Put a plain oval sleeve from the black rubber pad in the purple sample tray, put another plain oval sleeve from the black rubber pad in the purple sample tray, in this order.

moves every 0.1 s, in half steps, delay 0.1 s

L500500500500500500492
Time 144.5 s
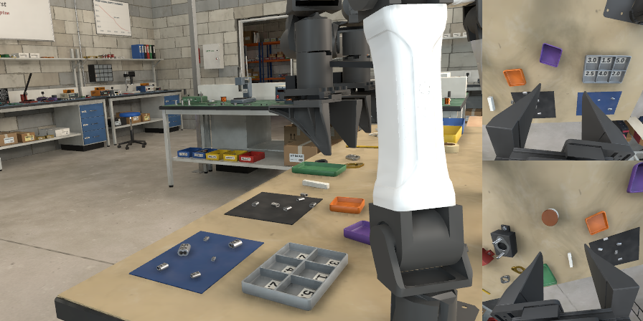C512 R569530470501600498436499423075 L537529413501600499434500425075

L494504513
L482512534503500501485
L468524566505502502500
L451540602508504504486
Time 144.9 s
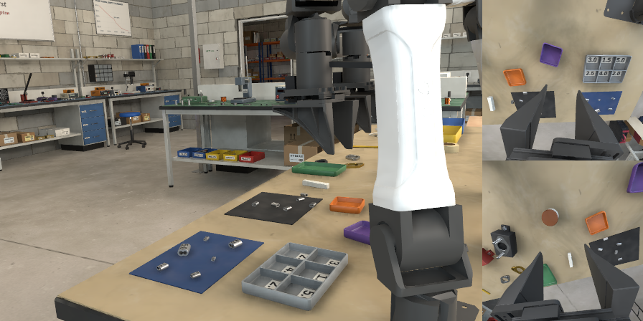C512 R569530470501600498436499423075 L536530415501600499434500425054

L439552628512506504500
L432564643514506504489
L431572641515508505500
L433580636515508505500
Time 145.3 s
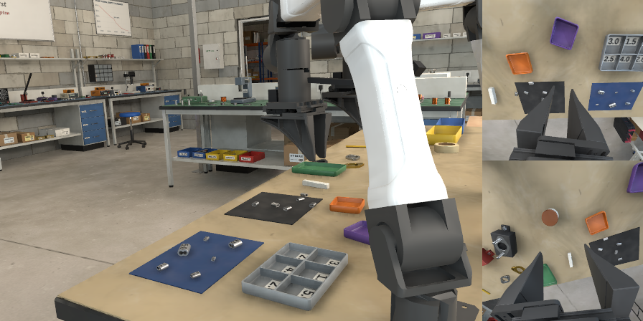C512 R569530470501600498436499423075 L528538434500600503433502425029

L442588618513508506500
L450592598513508506500
L461588575
L470578553
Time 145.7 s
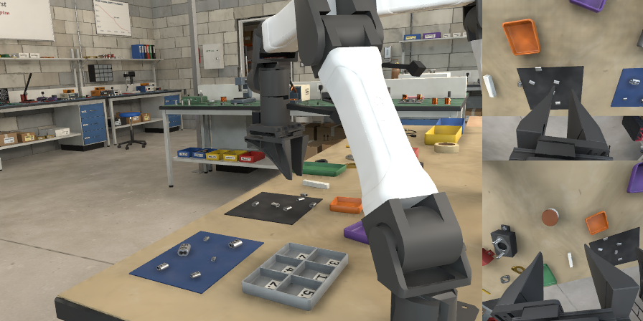C512 R569530470501600498436499423075 L522551448499600507432505427029

L478558540508504504500
L482540528
L487526517
hold
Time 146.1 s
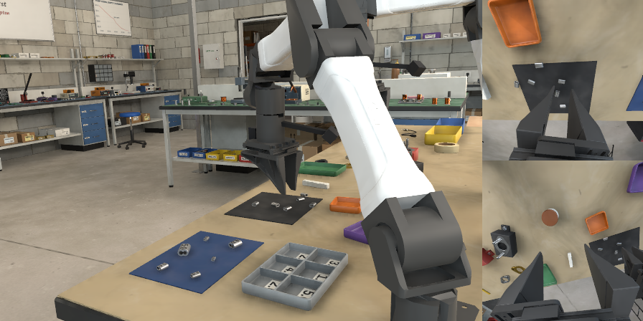C512 R569530470501600498436499423075 L520556453498599511431507428029

hold
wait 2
L492522496
L491532503501502502500
L488546508506502504500
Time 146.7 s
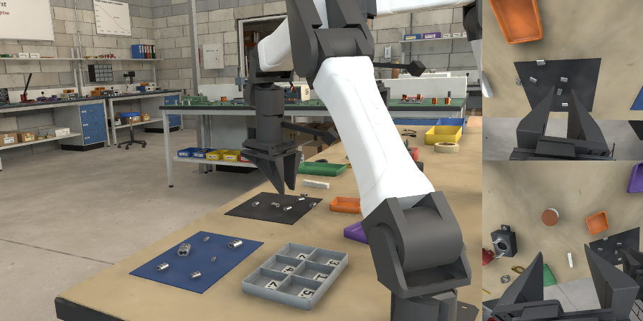C512 R569530470501600498436499423075 L520557454498599512431507428029

L489554506
L492552501503500503500
L491536503
L489526506
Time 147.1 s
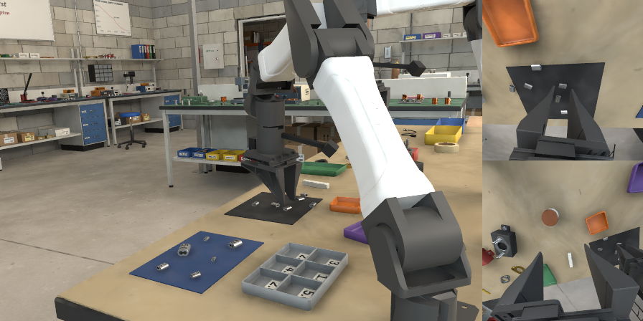C512 R569530470501600498436499423075 L520563453498599512430507429029

L491520503
L491516499
hold
L491510499501500502500
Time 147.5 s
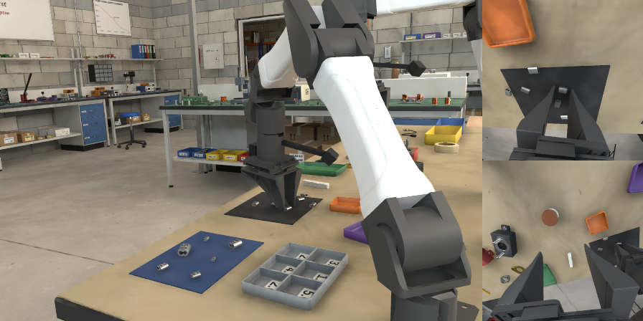C512 R569530470501600498436499423075 L520565454497599514430508429029

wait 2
L496504499
L500498500500500500471
L500496500
hold
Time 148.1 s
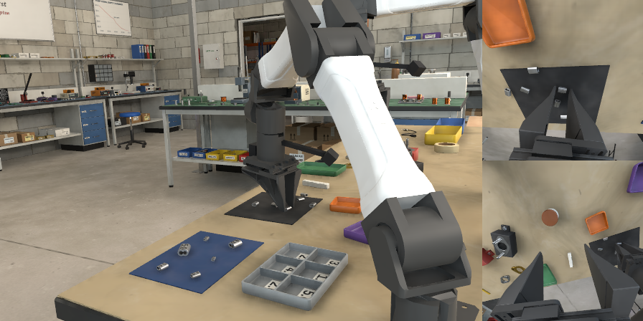C512 R569530470501600498436499423075 L520565454497599514430508429013

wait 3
L498472501
L499446498
L507416489
L518396479498498501500
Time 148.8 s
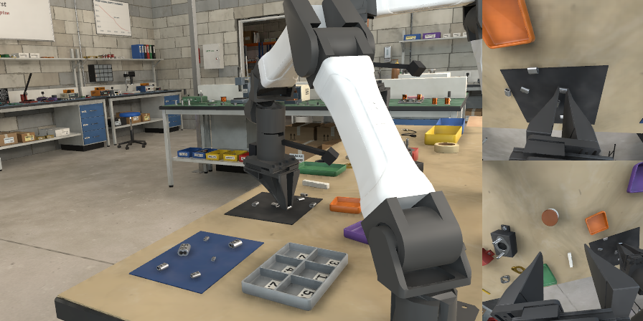C512 R569530470501600498436499423075 L520563453497599513430508429013

L540390450496496499500
L560392424493494498500
L580408402493494498500
L592436383489494498500
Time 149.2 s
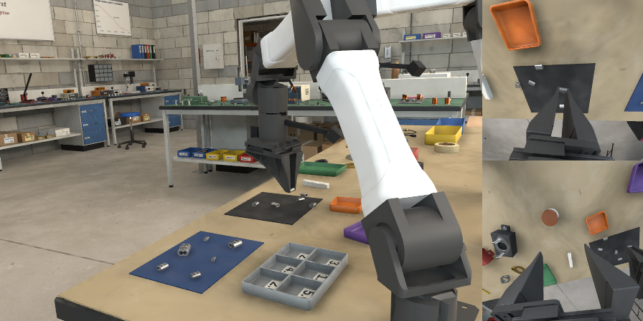C512 R569530470501600498436499423075 L524551449498599513431508428013

L594468376484492497500
L590494377485490499500
L585514385487488498500
L579526394489488500500
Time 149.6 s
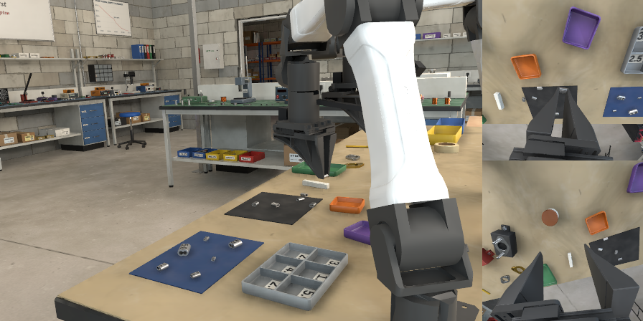C512 R569530470501600498436499423075 L539546430500600505431504428013

L569540414494488502500
L556552438499488503500
L540558463503490501500
L523554486
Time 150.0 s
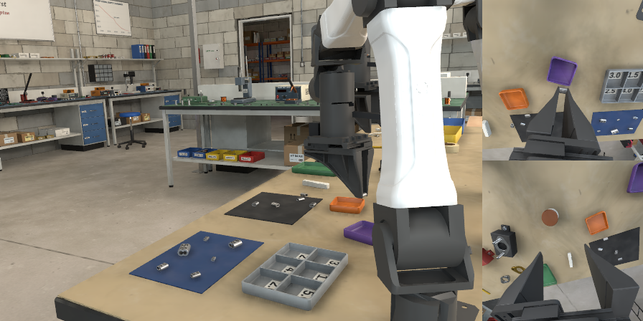C512 R569530470501600498436499423075 L550552415501600497432498426013

L510538505
L505522515
L503510516
hold
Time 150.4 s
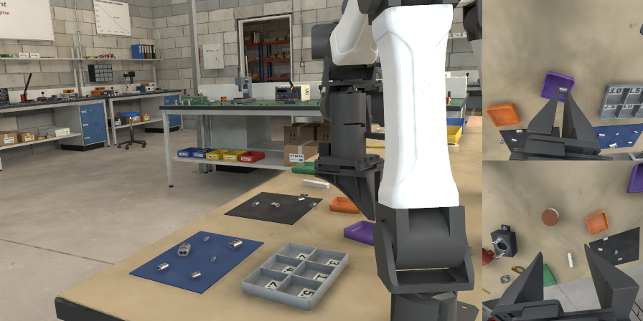C512 R569530470501600498436499423075 L552558413501600497434498425013

hold
L501500502
hold
hold
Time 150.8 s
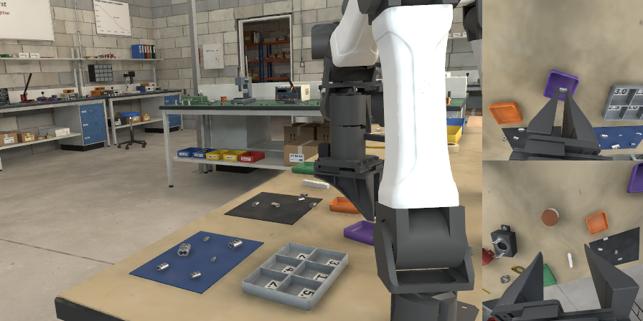C512 R569530470501600498436499423075 L552558414501600499435500424013

L506516506507498502500
L511532513511496502500
L513538512
L510534509
L506526511509498501500
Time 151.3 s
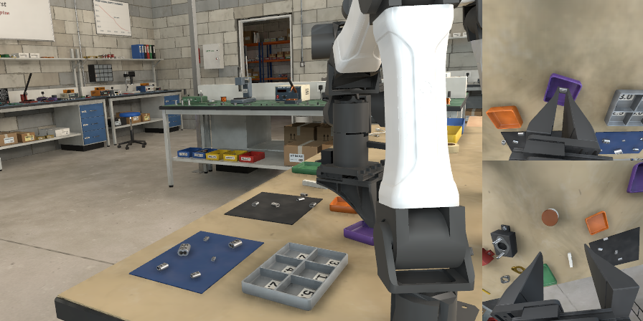C512 R569530470501600498436499423075 L553563414501600501435502424013

L503522508
L501520502
L502518499503498501510
L501510502503498501504
